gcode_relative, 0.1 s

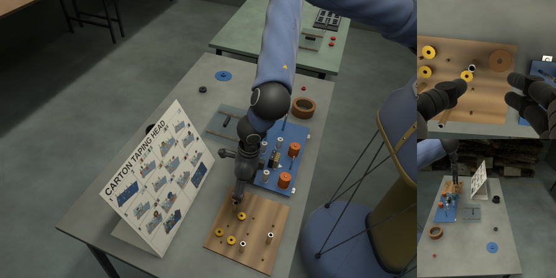R 690 221 123, -1 -1 -100, -30 -95 1, 54, tips 0 -38 176, 15 38 178, -15 37 178. Base. Camera 760 756 903, 5 -69 -73, -100 -8 0

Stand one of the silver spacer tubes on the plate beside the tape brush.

G91 G1 X4.7 Y7.2 Z-3.4 A0.0 B0.0 C0.0 S53.9
